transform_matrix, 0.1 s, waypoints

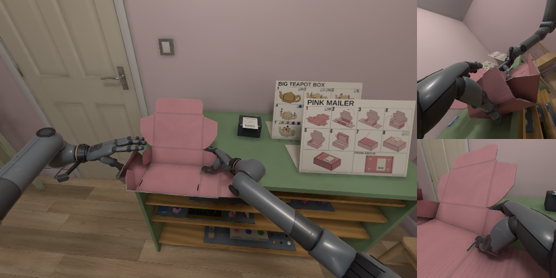R 679 -6 817, 19 72 -66, 94 5 33, 64, tips 25 25 121, 29 101 123, 6 110 124, -18 112 120. L 628 277 886, 21 -64 -74, -15 72 -67, 96, tips 18 2 123, 32 -133 107, 6 -139 113, -21 -133 108. Base. Camera 137 -3 1320, 82 -2 -57, -3 -100 0
right matrix: -0.266 0.944 0.195 0.679 0.691 0.046 0.721 -0.006 0.672 0.326 -0.665 0.817; gripper: 0.064; thumb: 0.025 0.025 0.121; index: 0.029 0.101 0.123; middle: 0.006 0.110 0.124; ring: -0.018 0.112 0.120
left matrix: -0.966 -0.152 0.209 0.628 -0.253 0.724 -0.642 0.277 -0.053 -0.673 -0.738 0.886; gripper: 0.096; thumb: 0.018 0.002 0.123; index: 0.032 -0.133 0.107; middle: 0.006 -0.139 0.113; ring: -0.021 -0.133 0.108
base: 0.000 0.000 0.000

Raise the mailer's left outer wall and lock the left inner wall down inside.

right matrix: -0.260 0.944 0.203 0.681 0.699 0.039 0.714 -0.006 0.666 0.328 -0.670 0.811; gripper: 0.072; thumb: 0.022 0.021 0.122; index: 0.029 0.110 0.121; middle: 0.006 0.112 0.124; ring: -0.019 0.111 0.120
left matrix: -0.967 -0.150 0.208 0.629 -0.250 0.724 -0.643 0.276 -0.054 -0.673 -0.737 0.886; thumb: 0.018 0.001 0.123; index: 0.033 -0.133 0.107; middle: 0.006 -0.138 0.113; ring: -0.021 -0.134 0.107
